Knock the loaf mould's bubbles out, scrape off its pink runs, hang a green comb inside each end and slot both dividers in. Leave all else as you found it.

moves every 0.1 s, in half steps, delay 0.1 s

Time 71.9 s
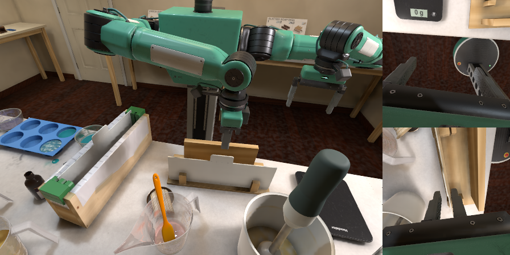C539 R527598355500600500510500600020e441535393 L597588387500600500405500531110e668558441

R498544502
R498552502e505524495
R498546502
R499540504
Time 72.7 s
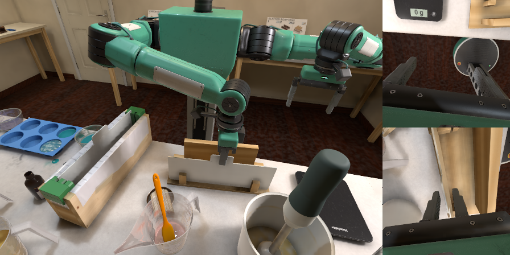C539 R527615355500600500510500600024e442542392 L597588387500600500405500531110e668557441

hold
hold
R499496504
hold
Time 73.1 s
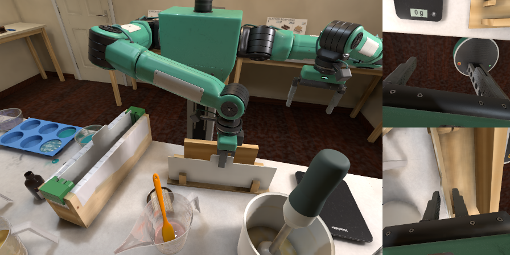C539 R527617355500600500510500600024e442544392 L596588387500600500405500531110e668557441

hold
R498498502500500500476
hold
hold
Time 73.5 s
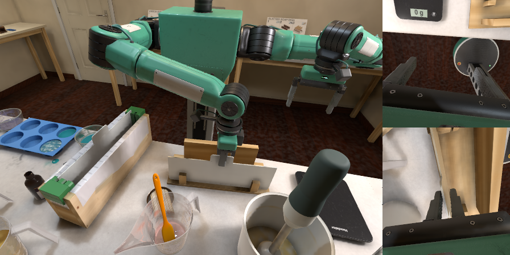C539 R527617355500600500510500600005e442544392 L597588387500600500405500531110e668557441

hold
R499484504
R498458502
R498436502
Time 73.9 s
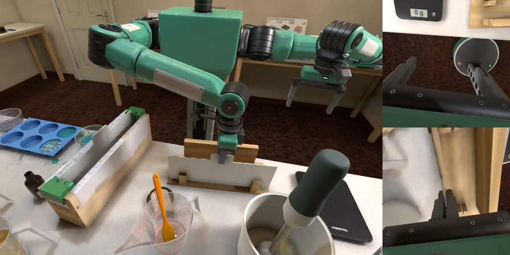C539 R527615355500600500510500600003e442543392 L597588387500600501405500531110e668557441

R499430504
R499416504
R498396502
R498376502
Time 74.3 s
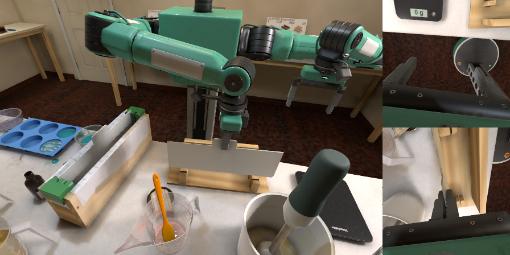C539 R527598355500600500510500600003e442536393 L597588387500600500405500531110e668557441

R498366502
R475386507498514498500
R435424510498536498500e447454522
R401460514500552500500e419466525
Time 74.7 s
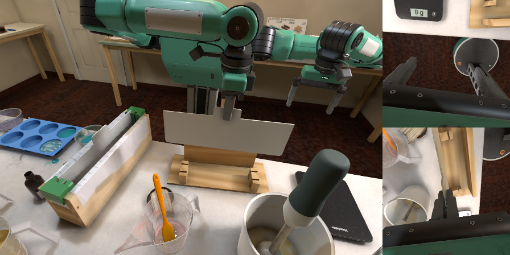C539 R524574356500600499518501598003e440523397 L597588387500600500405499531110e668557441

R387484515502560500500e407478527
R387496515500562500500e406486529
R389498516500564500500e409488535
R389500518500564500500e412488541
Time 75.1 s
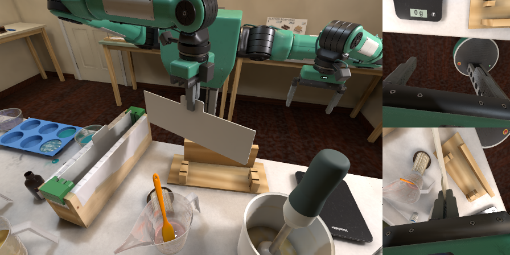C539 R497570359500600500564500577003e415516405 L596588387500600501405500531110e668557441

R389498518500562500500
R387498517500562500500
R385498517502562500500
R387498517502562500500
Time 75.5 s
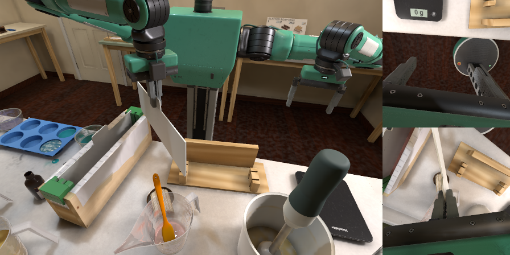C539 R476570361501600499590500544003e400515414 L597588387500600500405500531110e668558441

R387498517500562502500e433494557
R387498517500564502500e438494560
R389498518500564500500e440500560
R403502514500554500500
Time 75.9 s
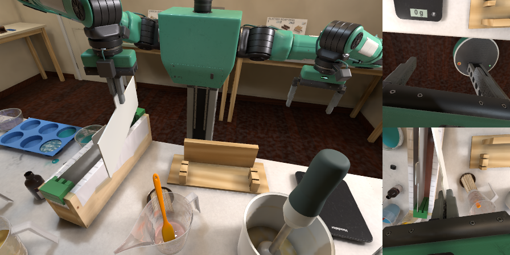C539 R449571364501600500600499492003e381514430 L597588387500600500405500531110e668558442

R423510512500540502500
R451518509500526502500
R476524504500514500500
R492522501
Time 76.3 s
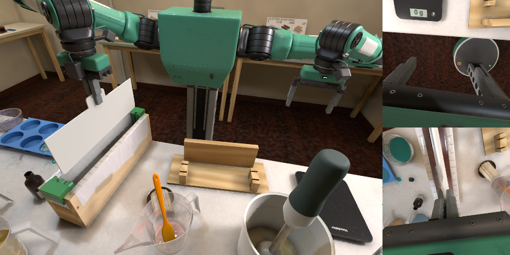C539 R437574366500600500596500471003e375516436 L596588387500600500405500531110e668558442

hold
hold
hold
R499498504
hold
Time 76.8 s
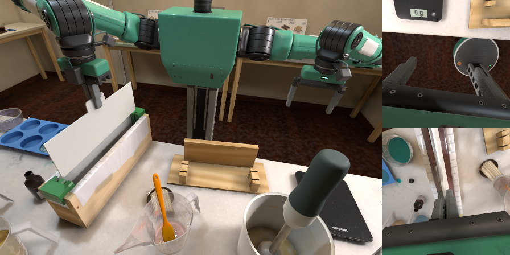C539 R437576366500600500595500470003e374518436 L596588387500600500405500531110e668558442

R499500504
hold
hold
hold
R498502500
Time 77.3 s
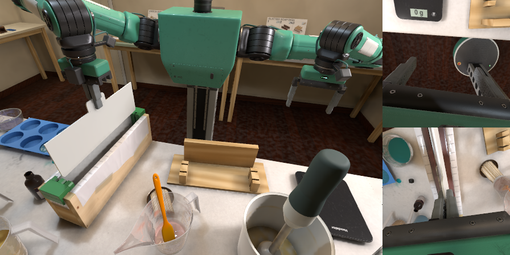C539 R437576366500600500595500470003e374518436 L596588387500600500405500531110e668558442

R496506499500502498500
R496512499
R496514501
R498516502
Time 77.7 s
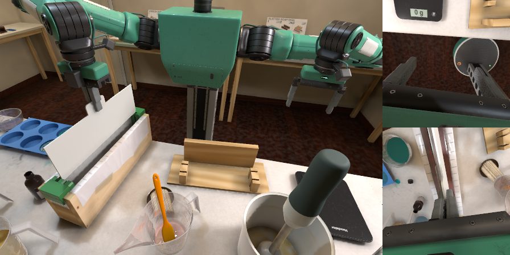C539 R437578365501600500595499469003e374519436 L596588387500600500405500531110e668558442

R499516504
R499520504
R498522502
R498514502
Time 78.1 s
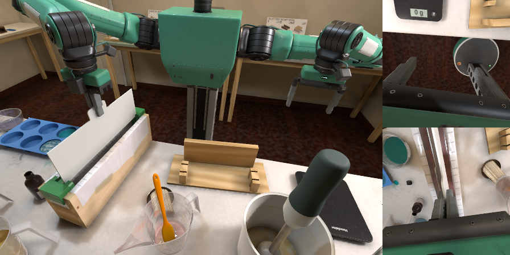C539 R436583365501600500595499469003e373521435 L596588387500600500405500531110e668558442

hold
hold
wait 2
R498524502
R498550502e500516490
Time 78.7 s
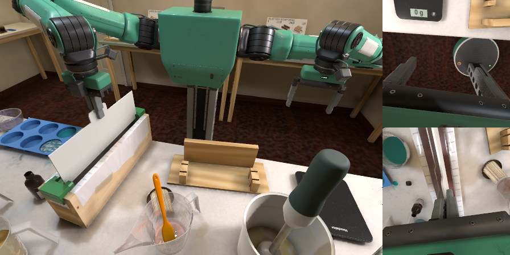C539 R436585365501600500595499469003e373522435 L596588387500600500405500531110e668558442

R498564502e500520488
R499562504
R499558504
R499550504
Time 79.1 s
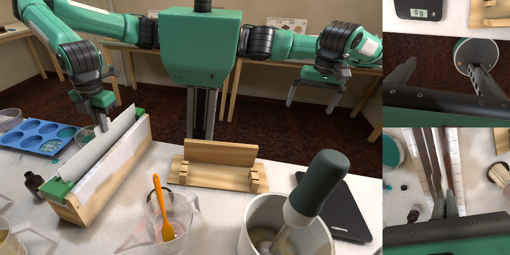C539 R436599365501600500595499469003e373526433 L596588387500600500405500531110e668558442

R498536502
R498522502
R498508502
R499502504
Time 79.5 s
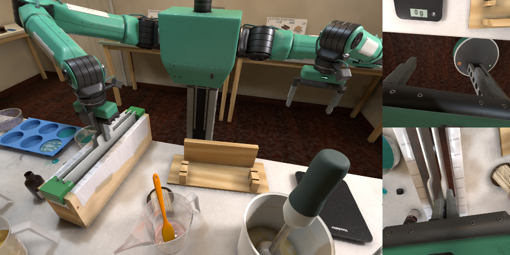C539 R436606365501600500595499469003e372530431 L596588387500600500405500531110e668558442

hold
hold
R498498502498500500510
R498498502498500500507
hold
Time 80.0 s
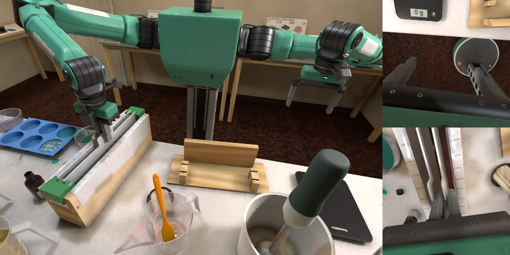C539 R436606365501600500595499469013e372530431 L596588387500600500405500531110e668558442

hold
R498494502
R498466502
R499434504
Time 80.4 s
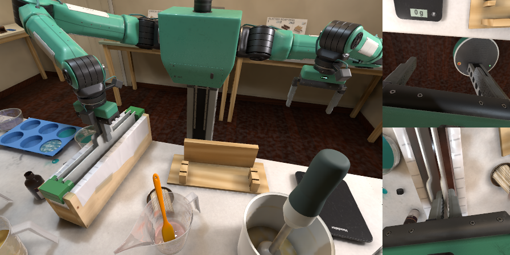C539 R436605365501600500595499469010e372530432 L596588387500600500405500531110e668558442

R493412516e498462523
R480408534
R457430567
R436460597
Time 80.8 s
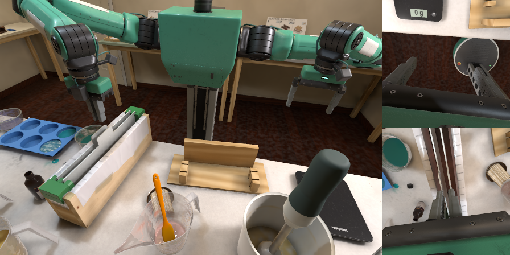C539 R434587370501600499595499469010e370523438 L597588387500600500405500531110e668557442

R427478611
R425486613
R427494613502500502500e451536619
R429498613
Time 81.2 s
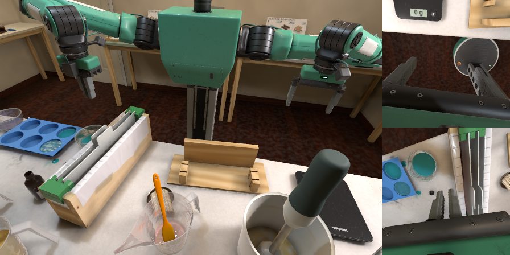C539 R418583393501600499595498469010e357527461 L596588388500600500405500531110e668557442

R429504615
R427510615
R429516613
R434518604
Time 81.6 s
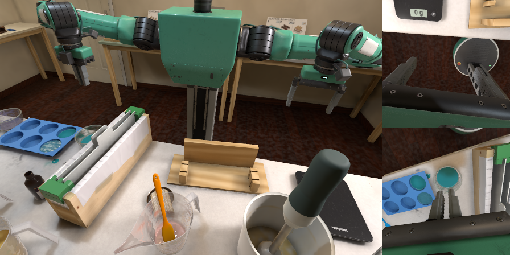C539 R403584417501600499595499469010e349541490 L596588388500600500405500531110e668558441

R448516583
R464512557
R483506531
hold
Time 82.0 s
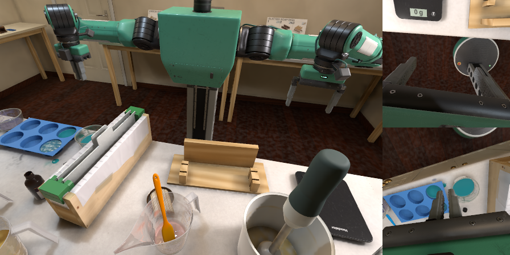C539 R392587433500600499595499469010e350560512 L596588388500600500405500531110e668557441

hold
hold
hold
hold
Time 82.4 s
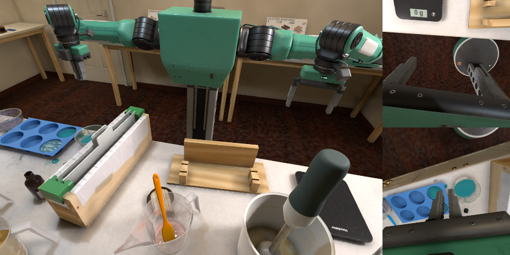C539 R392587433500600500595500469010e350560512 L596588387500600500405500531110e668557441

R500498502
hold
hold
hold
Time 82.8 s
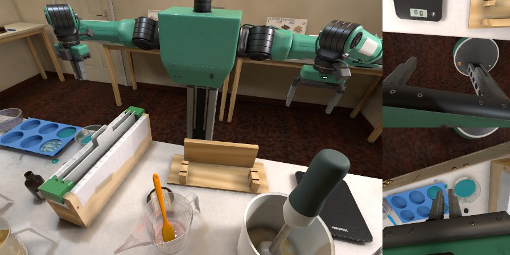C539 R392587433500600500595500469010e350560512 L596588387500600500405500531110e668557441

hold
hold
hold
hold
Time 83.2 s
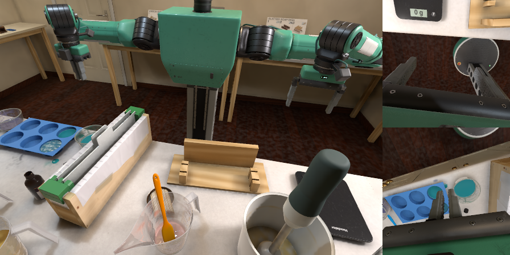C539 R392587433500600500595500469010e350560512 L596588388500600500405500531110e668557441

done
